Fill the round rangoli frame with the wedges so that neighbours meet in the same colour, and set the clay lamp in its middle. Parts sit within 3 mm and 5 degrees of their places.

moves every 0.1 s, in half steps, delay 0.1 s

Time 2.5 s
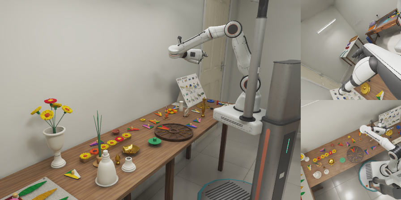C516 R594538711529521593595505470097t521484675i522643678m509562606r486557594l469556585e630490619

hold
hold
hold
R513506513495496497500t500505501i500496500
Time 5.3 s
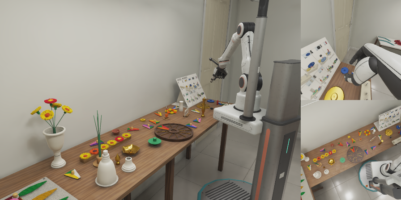C516 R655604779468589533555489583027t521533676i521601678m509561605r486557594l469555585e661493645

R562554537488468496500
R562554533491468496500
R561554530493468496500
R559556529495466497500
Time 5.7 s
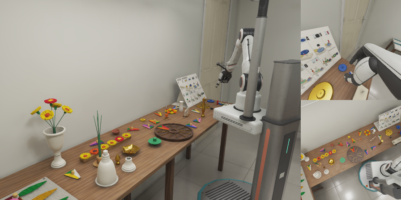C516 R668617786464592516532496595027t521533676i521601678m509561605r486557594l469555585e670503659

R558562527495466497500
R558568522496466498500
R554572518498466499500
R545572513500470500500
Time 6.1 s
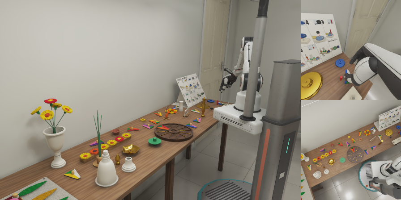C516 R680632790464593502505500600027t521533676i521601678m509561605r486557594l469555585e681519672

R536570509501474498500
R522560504501480498500
R511546501500488500500
R504524500
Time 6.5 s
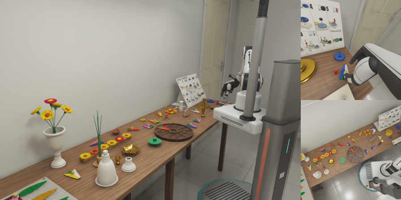C516 R685646791464593495489501599027t521533676i521601678m509561605r486557594l469556585e687533680

hold
R501496498503500499500
hold
R499498497
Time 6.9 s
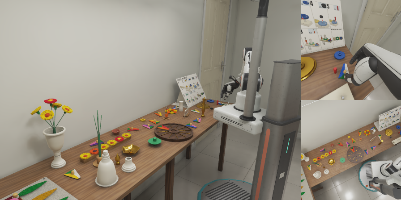C516 R686647792465593496489500599027t521533676i521601678m509561605r486557594l469555585e688534680

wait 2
R499496497
R497496496
hold
R499496497
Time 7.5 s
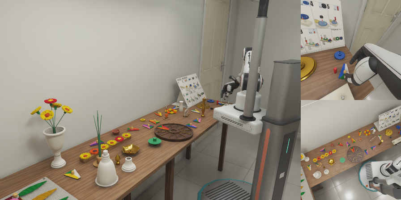C516 R686647791465593496489500599027t521533676i521601678m509561605r486557594l469555585e688533680

hold
hold
R499514497
R497528496
R497530496
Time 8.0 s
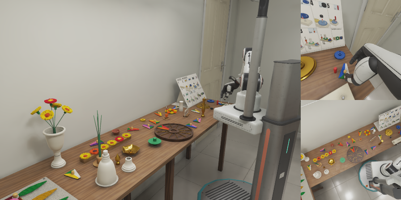C516 R685650791465593496489500599027t521533676i521601678m509561605r486557594l469555585e688535681

R498518499
hold
R499500497
hold
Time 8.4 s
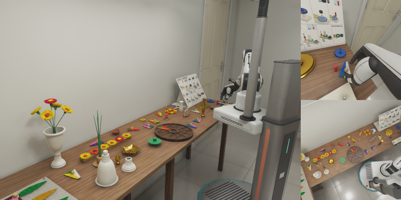C516 R685653791465593496489500599027t521533676i521601678m509561605r486557594l469556585e688537681

hold
R496506498t500504501i500494500
R492514498
R488516496t500505500i500493499
R491510496t500506500i500493500
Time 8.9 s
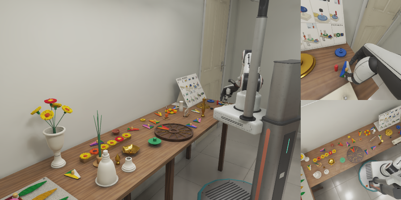C516 R684656791464593496489500599020t522537677i522595678m509561605r486557594l469555585e688538682

R493508496
R495508497t500505500i500495500
R497506496t500505500i501493500
R499504497t500505500
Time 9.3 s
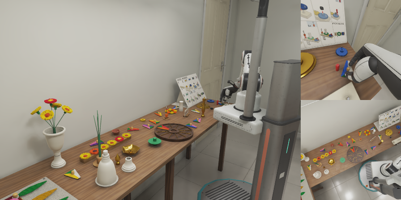C516 R683658791465593496489500599010t522543677i522588679m509561605r486557594l469556585e687539682

R499504497t499505500i500494500
R499504497t499505500i500494500
Rt500505500i501493500
Rt500506499i500499499
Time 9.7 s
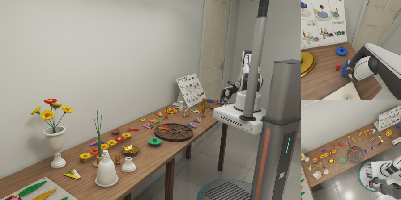C516 R683659791464593496489500599001t522548677i523581679m509562605r486557594l469555585e687540683

Rt500503499i501495499
Rt500507497i501491497m500500498r500500497l501500498
Rt500511497i502486496m500500495r500500496l501501496
Rt501513496i502486495r500500496
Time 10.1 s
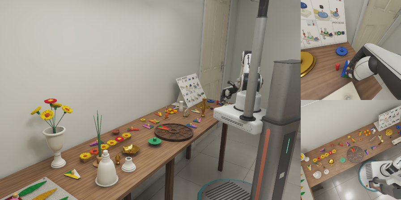C516 R683659791465593496489500599000t522549677i523580679m509562603r486557592l470556582e687540683

Ri502487496m500500495r500500496l501501496
Rm500500496r500500496l501501497
Rm500500496r500500496l501501497
Rm500500496r500501496l500501497
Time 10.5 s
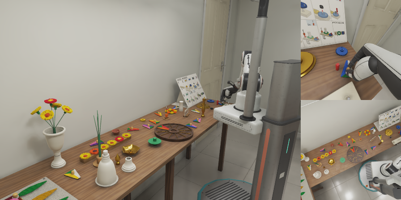C516 R683659791465593496489500599000t522549677i523579679m509562597r486557587l470557578e687540683

R499498497m500500496r500501496l500501497
R499490497m500500496r500501496l500501497
R499480497m500500496r499501496l500501497
R499462497t501510497i502489496m500501496r499501497
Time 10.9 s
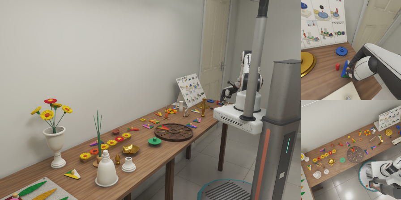C516 R683657791465593496489500599000t522549677i523579679m509562592r486558582l469559574e687539682

R497448496t500507498i501493497r499502498
R490434493502496501500i501494498m500501500r500502500
R476428486502492501500t501509498i501493498l500500501
R454428471500486500500i501491497
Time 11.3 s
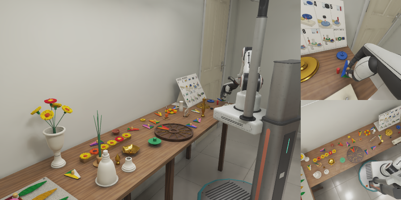C516 R681644790464593496486499599001t521549677i523580679m509564590r486560581l469559573e686530678

R436432457500482500500t501510497i502489496m500500499r500501499l501500500
R425448449500480500500t501511497i502488496l501500499
R418462444497478501500t501512496i502487496
R411472440497476501500i502488496r499501499
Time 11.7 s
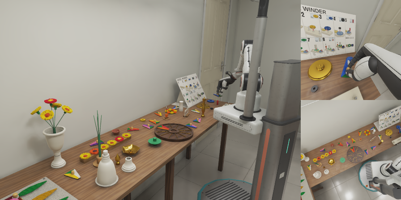C516 R665633779466594491472499596001t521549677i523580678m509564590r486561580l469559573e679517672

R414478440497476501500
R413484437497476501500t502512497
R413486437497478501500
R414490435497478501500
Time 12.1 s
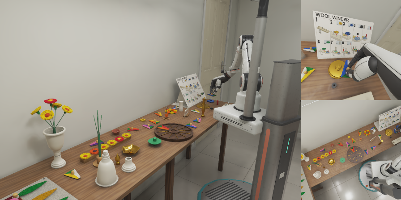C516 R646629766469594485456500590001t522549677i523579678m509564589r485561580l469559573e671509667

R412492434497478501500
R415494433497478501500
R417494432497478501500
R419496433499480502500
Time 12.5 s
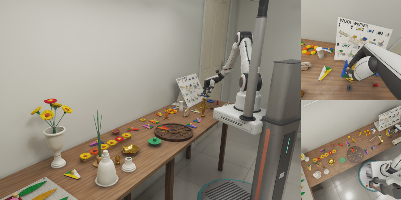C516 R627628751472594479442501582001t522549677i523579678m509564589r485561580l469559573e664504661

R418496431498478504500
R419496429499478502500
R419498429499480502500
R421500425499480502500
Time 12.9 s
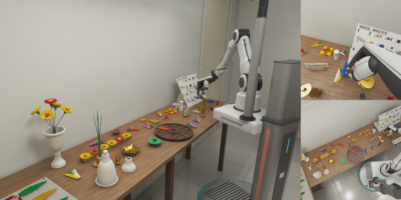C516 R609628736475594475430501571001t522549677i523579678m509564589r485561580l469559573e657500656

R426500423499478502500
R428500420499478502500
R431500419499478502500
R437502415499480502500
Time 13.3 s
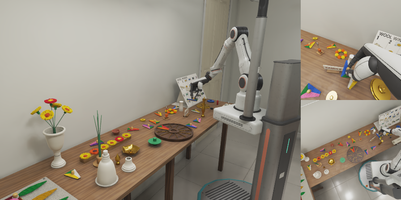C516 R593629719480594472419501559001t522549677i523579678m509564589r485561580l469559573e651497651

R442504413499480502500
R450506408499478502500
R454508404499478502500
R459510402498478504500t502511497i502489497
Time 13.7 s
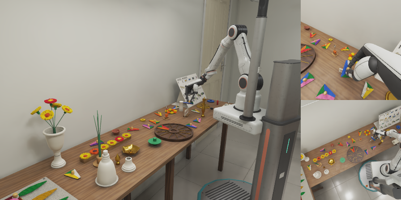C516 R581630699485594469411500545001t522549677i523579678m509564589r485561580l469559573e646494645

R464510402498478504500t502512496i502488496
R469512400499478502500t502513496
R470512398499480502500
R474512400499480502500
